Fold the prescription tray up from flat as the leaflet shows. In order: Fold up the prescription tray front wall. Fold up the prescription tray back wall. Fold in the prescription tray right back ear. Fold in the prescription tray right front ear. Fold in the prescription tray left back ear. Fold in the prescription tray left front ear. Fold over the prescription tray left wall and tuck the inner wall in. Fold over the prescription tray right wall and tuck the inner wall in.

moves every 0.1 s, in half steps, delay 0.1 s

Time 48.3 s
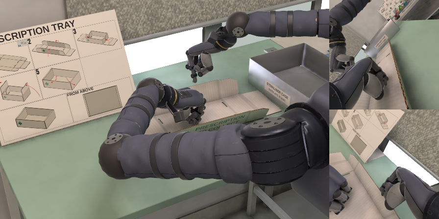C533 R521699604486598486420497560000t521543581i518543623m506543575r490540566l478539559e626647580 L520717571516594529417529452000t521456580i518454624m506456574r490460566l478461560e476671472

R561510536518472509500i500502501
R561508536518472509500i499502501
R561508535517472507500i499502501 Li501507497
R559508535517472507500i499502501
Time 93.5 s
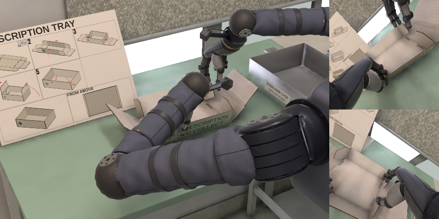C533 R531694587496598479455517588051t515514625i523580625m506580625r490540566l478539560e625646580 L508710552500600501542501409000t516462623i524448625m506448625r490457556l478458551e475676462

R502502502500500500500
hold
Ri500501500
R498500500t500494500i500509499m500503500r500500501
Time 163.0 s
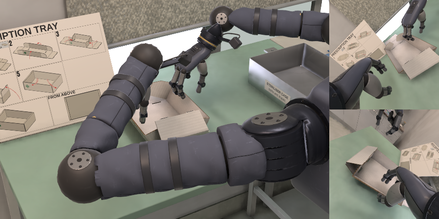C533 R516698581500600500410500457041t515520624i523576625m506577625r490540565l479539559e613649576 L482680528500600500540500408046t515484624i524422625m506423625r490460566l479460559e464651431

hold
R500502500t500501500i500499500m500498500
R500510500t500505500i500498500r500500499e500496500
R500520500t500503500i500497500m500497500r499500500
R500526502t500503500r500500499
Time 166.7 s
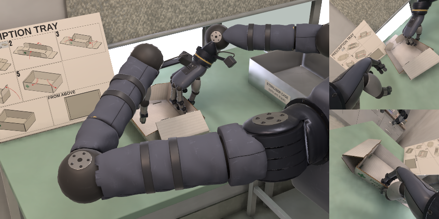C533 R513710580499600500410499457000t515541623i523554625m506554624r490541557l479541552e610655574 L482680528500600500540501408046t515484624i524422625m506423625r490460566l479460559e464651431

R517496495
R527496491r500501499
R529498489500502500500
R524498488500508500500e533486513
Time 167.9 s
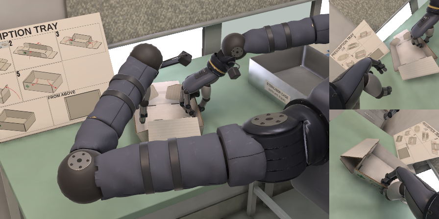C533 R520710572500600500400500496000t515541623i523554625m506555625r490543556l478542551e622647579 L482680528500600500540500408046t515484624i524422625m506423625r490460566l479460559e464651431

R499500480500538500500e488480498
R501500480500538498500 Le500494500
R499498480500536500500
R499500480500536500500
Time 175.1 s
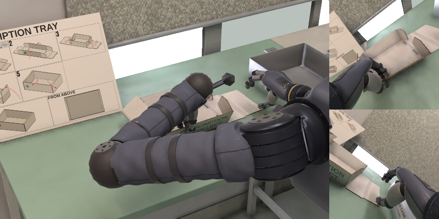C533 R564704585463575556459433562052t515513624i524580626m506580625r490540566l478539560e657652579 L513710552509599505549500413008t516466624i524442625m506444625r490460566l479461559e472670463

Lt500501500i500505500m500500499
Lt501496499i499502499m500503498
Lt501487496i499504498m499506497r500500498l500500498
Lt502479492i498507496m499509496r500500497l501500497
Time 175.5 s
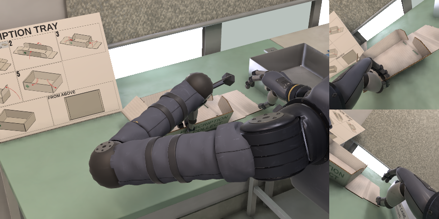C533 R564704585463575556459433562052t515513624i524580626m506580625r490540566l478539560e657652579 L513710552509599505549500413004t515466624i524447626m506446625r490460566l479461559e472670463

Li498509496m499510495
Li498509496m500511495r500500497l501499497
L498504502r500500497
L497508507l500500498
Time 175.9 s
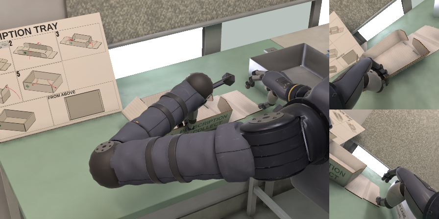C533 R564704585463575556459433562052t515513624i524580626m506580625r490540566l478539560e657652579 L513710552509599505549500413000t515461623i523447625m506447625r490460563l479461556e472670463

L497510507r500500497l500500498
L495512507
Lt502482493i498507497m498508496r500499497l500499498
hold
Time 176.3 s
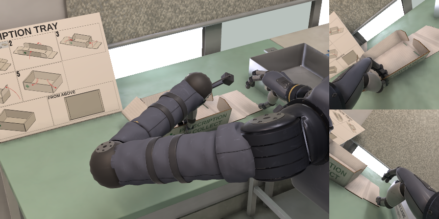C533 R564703585463574556459433562052t515513624i524580626m506580625r490540566l478539560e657652579 L512710553509599505549500413000t516462623i523449624m507449624r490460559l479460553e472670463

L498512502
Lr500499499l500499499
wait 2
Li499506498r499499499
R497502505
hold
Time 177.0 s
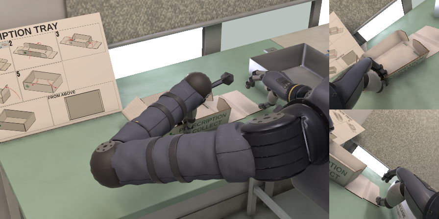C533 R564704585463574556459433562052t515513624i524580626m506580625r490540566l478539560e657652579 L512710553509599505549500413000t515462623i523449624m506449624r490458557l478459551e472670463

R498502502
hold
hold
L500504500
L500496502498498498500
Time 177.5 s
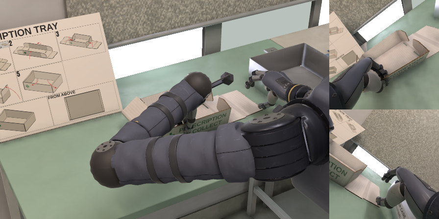C533 R564704585463574556459433562052t515513624i524580626m506580625r490540566l478539560e657652579 L512710553509599505549500413000t515462623i523449624m506449624r490458556l478458551e472670463

L497488507491498495500
R500502500 L493478509487500492500
R498514500 L491472510484500490500
R496528503 L489474508482500491500
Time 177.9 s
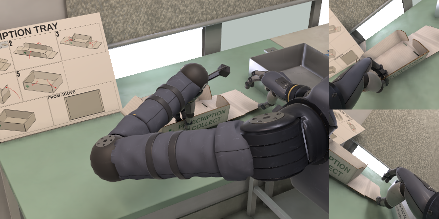C533 R564704585463574556459433562052t515513624i524580626m506580625r490540566l478539560e657652579 L511707554513599498549492413000t515462623i523448625m506448624r490458556l478458551e472668466

R495536505e486516500 L489476510482500489500e502474526
R495534507e486512500 L489478510482500491500
R490520514e488508500 L495484507489500494500
R486508525e490498502
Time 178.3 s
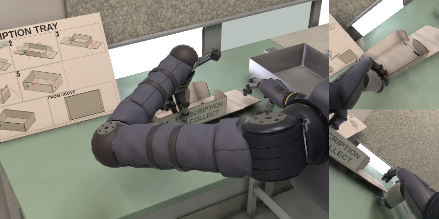C533 R563711587463575556459433562052t515513624i524580626m506580625r490540566l478539560e654655579 L510702556520597486548477415000t515462623i523448625m506448624r490458556l478458551e473663471

R483500529 L500500498500500500500
R485498529 L500502498502500502500
R489498518 L501510494507500505500
L505520491513500508500t501482493r500499499l500500499
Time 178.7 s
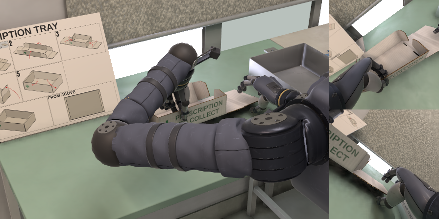C533 R559711592464575556459433562052t515513624i524580626m506580625r490540566l478539560e653655579 L510702556520597486548478415000t515462623i523448625m506448624r490458556l478458551e473663471

R500498500 L506524489516500510500
R502496500 L508524487518500509500
R500496500 L506526487518500509500
L506524489515500508500
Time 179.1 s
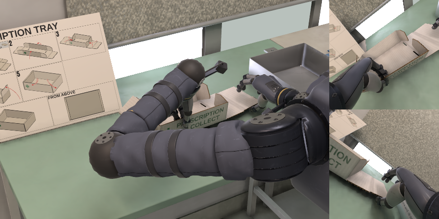C533 R559711593463575556459433562052t515513624i524580626m506580625r490540566l478539560e653654579 L511707554513599498549492413000t515462623i523448625m506448624r490457556l478458551e472666466

R500498500 L505520493509500505500
R500494498 L504516497505500503500
R493472495500496502500 L500510500
R487450492500492500500e509470503
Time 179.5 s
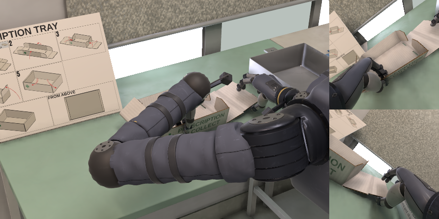C533 R559710592463574556458433562052t515513624i524580626m506580625r490540566l478539560e653654579 L511710553509599506549500413000t515462623i523448625m506449624r490457556l478458550e472669463

R476440490500488500500e505458505 L500510500498500498500
R470438489500486500500t500501500e499456504
R461442484500486500500
R454446479500486500500
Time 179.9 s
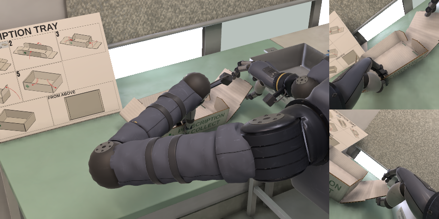C533 R553697590458574552453433558053t515512624i524580626m506581625r490540566l478539560e653647580 L511710553509599505549500413000t515462623i523448625m506449624r490457556l478458550e472670463

R447456474500486500500 Lm499506497
R441464473500486500500t501502500e458478505
R439476474498486500500e456484505
R440488471498486500500e454490502
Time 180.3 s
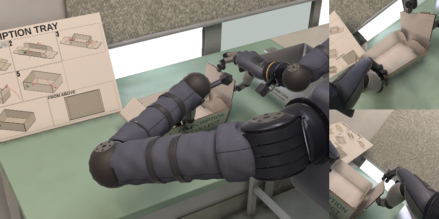C533 R542688584453574548448433553053t514512624i524580626m506581625r490540566l478539560e647641581 L511710553509599505549500413000t515462623i523448625m505449624r490457556l478458550e472669462

R445500473500488500500t501503500e454500502
R454504479e455504499
R494502499500504500500t502503500e490504500
R539500516498514500500e524500500
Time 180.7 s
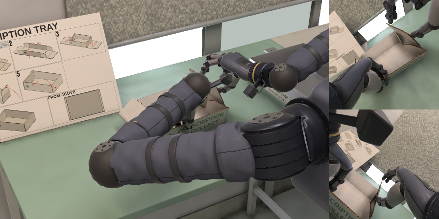C533 R531687579450574545444433549052t512513624i524580626m506581625r490540566l478539560e637641581 L511710553509599506549500413000t515462623i523448625m505449624r490457556l478458550e472669463

R561502516496518499500t504501501e538500500
R564508506493520495500e532498499
R561514492490520491500t502499500
R554516485486520488500
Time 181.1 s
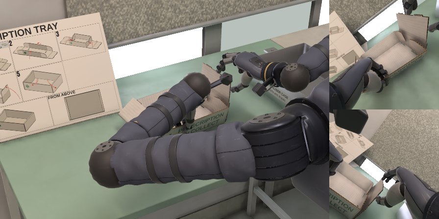C533 R544688581458577548450436559050t516515625i524580626m506581625r490540566l478539560e643641581 L511710553509599505549500413000t515462623i523448625m505448624r490457556l478458550e472669462

R519512495477514486500t499498500
R483506509471508485500
R464502516467504483500e478472500
R460500517465502484500e478468500
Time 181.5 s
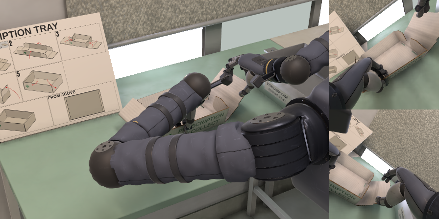C533 R547691580470588536450453573052t516513625i524580626m506581625r490540566l478539560e644639581 L511710553509599506549500413000t515462623i523448625m505448624r490457556l478458550e472669462

R463500518465502484500e475472498
R464500518465502486500e471476497
R464502518465502486500
R462502516465502486500
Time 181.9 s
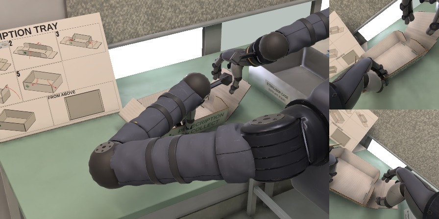C533 R540691583482598512447480582052t516513625i524580626m506581625r490540566l478539560e638633581 L511710553509599506549500413000t515462623i523448625m505448624r490457556l478458550e472670463

R463504518465504486500
R463504518467504485500 Lt501481493i499507497m501505498
R462504516467502485500
R466504516467502485500
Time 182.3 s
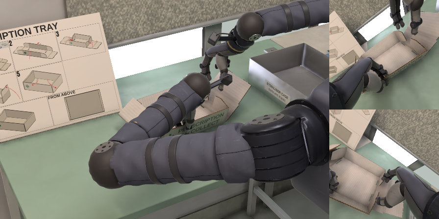C533 R532692585493599487448507585052t516513625i524580626m506581625r490540566l478539560e630632580 L511710553509599506549500413000t515462623i523448625m506448624r490457556l478458550e472670463

R479504510478502491500
hold
R500500502
hold
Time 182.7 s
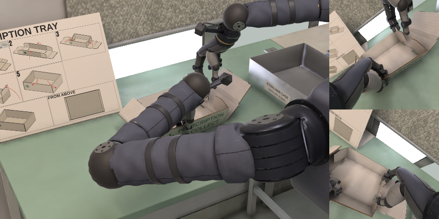C533 R528692586498597475450521584052t516513625i524580626m506581625r490540566l478539560e623634579 L511710553509599506549500413000t515462623i524448625m507448624r490457556l478458550e472670463

Ri500501500
Rt499494500i500508499m500503500r500500501
Rt498478498i500525495m500517498r500499512l501500505
Rt500462491i498537489m499531494r497523541l499507530
Rt500460484i497535486m498538488r496566546l494541545
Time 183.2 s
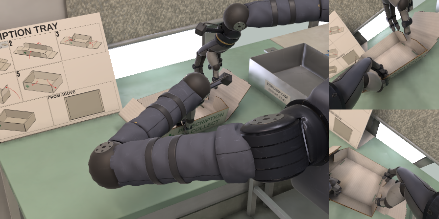C533 R529692586498597475450521584067t515506625i524590624m506586625r490539569l479539561e623634579 L511710553509599506549500413000t515462623i524448625m507448624r490457556l478458550e472670463

Rt499472484i498525486m498533485r495589522l489578524
Rt499486489i499514491r500568497l490574497
Rt500495494l496546479
Rr502509495l501516485
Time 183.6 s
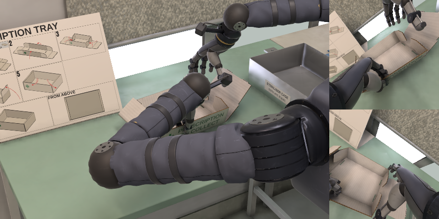C533 R529692586498597475450521584096t514465609i521628608m504628610r485622610l469608599e623634579 L511710553509599506549500413000t515462623i524448625m507448624r490457556l478458550e472670463

R492504503500498500500t501500499m500501499l501506493
R461516511500494500500
R432530515500490500500l500501499
R439544512500492500500
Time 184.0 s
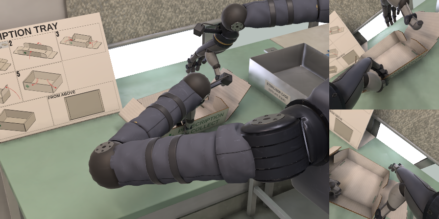C533 R525693587499597475448521583096t515464606i521630607m504630608r487631605l469624584e620635578 L511710553509599505549500413000t515462623i524448625m507448624r490457556l478458550e472670463

R465552508500496500500e462522488
R488552504 Le500498500
R502544498
R510528486 L499508504
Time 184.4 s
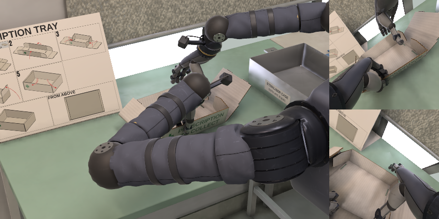C533 R517703589500597475445521581096t515464606i521630607m504630608r487631605l469625583e611640575 L511710553509599505549500413000t515462623i524448625m507448624r490457556l478458550e472670463

R514510477 L495508507
R516496475 L493508509
R518498475502500500500 L493510509
R511508482509500505500i500498501 L495510507
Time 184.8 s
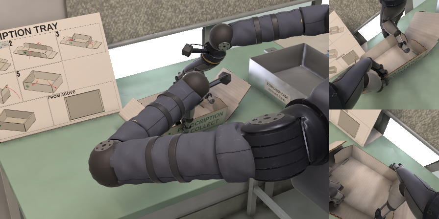C533 R519706585499597475445520581096t515464606i521631606m504630608r487631605l469625583e613640577 L511710554509599505549500413000t515461623i524448625m507448624r490457556l478458550e472669463

R503518491518502511500
R499522496523504514500i500497502
R498520498520504513500t500503503i500498502m500497503r500497502l501498503 Lt500486495i498505498m499504499
R496512501512502508500i500496503m500498501r500494505l502496505 L498506502t500495498i499502499m500501499
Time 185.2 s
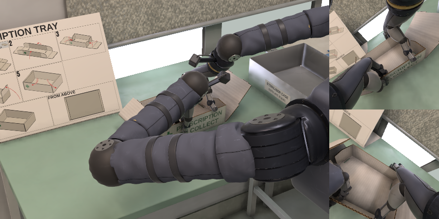C533 R521709582492599487445506583096t515463605i521631606m504631608r487631605l469625583e617641578 L510710554509599505549500413000t515461623i524448625m507448624r490457556l478458550e472669463

R497512505t500506505i500496502 L498502502t500501500i500499500m500499500
R495514507t500508506i500496503m500499500r500499501l501497503 L498500502t500503500i501499500m500498499
Rt500508507i500497503r500498501 Lt500501500m500500499
Rt500509507i500497502m500498501r500498501 L500496502t500502500i500499500m500499500
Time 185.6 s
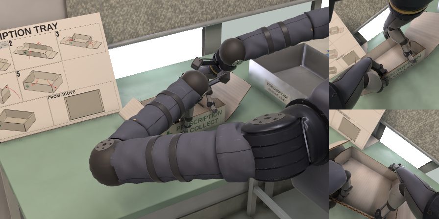C533 R520708583489599490445502584096t515463605i521627609m504628609r487627608l471621589e617641578 L510710554509599505549500413002t515462623i524445625m507446625r490457556l478458550e472669463

Rt500510508 L500488502t500504500i500496499m500496500
Rt500507505i500499500m500499500 L500466500t500508500i500489499m500488500r500501502l500501501
Rt501505504m500501500 L499446496t500504501i500492500m500492501r500502506l501502505
L499438492t500508501i499490501m500491501r500501504l501501504
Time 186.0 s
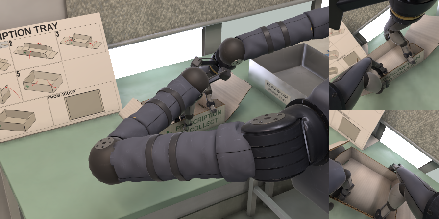C533 R520708583489599490445502584096t515464607i521626610m504627610r487626609l471620589e617641578 L511706554510599505549499413011t515467623i524440624m507441624r490457556l478459551e472667464

L495440493500504502500i499495501r500503504l500500505
L485454492503514504500t500507500i500495500m500494500r500501505l501501504
Rt500504503 L470468491507524503500t500503500i500498500m500497500l501501504e481474459
Ri500499501 L460478488509530505500t500506500i500495500m500495500r500499503
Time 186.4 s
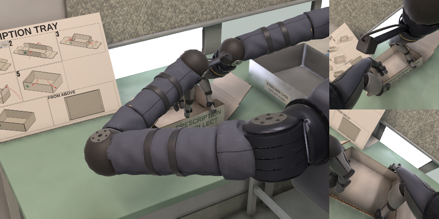C533 R520708583489599490445502584096t515464607i521626609m504628610r487626609l471620589e617641578 L509694552508600506545501411028t515474624i523431625m507432625r490460562l478460557e469662463

L457484487509532505500t500504500i500497500r500500502
L457488485509534505500t500506500i500495500m500494500l500500501
L455486487509536507500m500497500r500500501
L455486487509534507500t500506500i500495500m500495500
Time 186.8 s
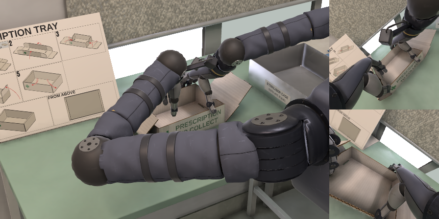C533 R520708583489599490445502584096t515464607i521626609m504628610r487626609l471620589e617641578 L501690549506599510523509403038t515480624i524427625m507426625r490460566l479461559e466658450

L455486487509534507500t500504500
Rt499504503 L455486487509534507500t500505500i500495500m500495500
L455486487511534504500
L460492492512534502500t500505500i500495500m500495500
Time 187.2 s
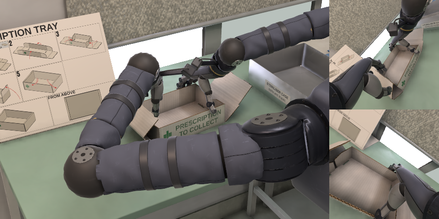C533 R520708583489599490445502584096t515464607i521626609m504628610r487626609l471620589e617641578 L492686546504599516496516401049t515485624i524421625m507421625r490460566l479461560e464656439

L467498497514534500500t500503500i500497500m500497500
Rt500503502i501498501 L476506504515532495500t500505500i500495500m500495500
L483512509519530491500i500497500m500497500
L488516512518528489500t500505500i500495500m500495500
